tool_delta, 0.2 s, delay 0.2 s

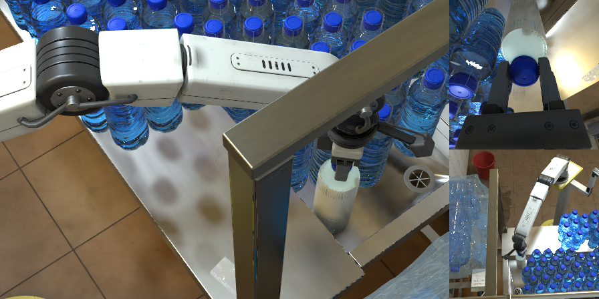R 139 953 514, 0 100 0, -17 0 -99, 30. Camera 1075, -3 87 49, 100 3 0

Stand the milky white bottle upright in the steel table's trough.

R500500500500500500524
